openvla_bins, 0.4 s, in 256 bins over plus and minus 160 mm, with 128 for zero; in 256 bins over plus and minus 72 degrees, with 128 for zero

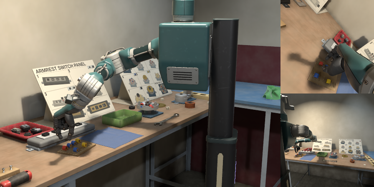R -280 159 1426, 1 97 22, -92 -8 39, 10, tips 15 29 124, 15 65 126, 6 43 74, -10 40 66, -21 39 59. Base. Camera 515, 0 -98 -21

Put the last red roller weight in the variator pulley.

125 147 133 128 126 128 28 128 128 128 128 128 128 128 128 128 128 128 128 128 128 128 128 128 128
